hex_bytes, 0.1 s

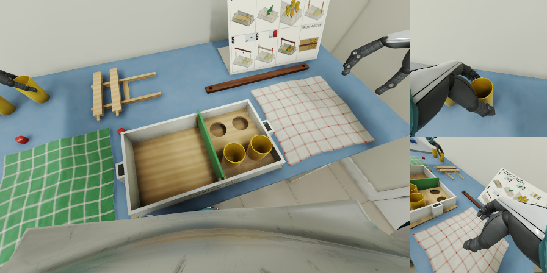R 397 286 317, -27 94 -22, -63 0 78, 70, tips 15 4 124, 21 89 125, 4 90 125. L -637 411 429, 26 86 43, 86 0 -51, 80, tips 15 0 125, 21 -94 126, 4 -94 125. Base. Camera 489, 0 88 47, 100 0 0

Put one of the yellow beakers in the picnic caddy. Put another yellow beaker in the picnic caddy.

8008008008008008004488008008008008008008008008008008008008008008002CF800800800800800800800800800800800800
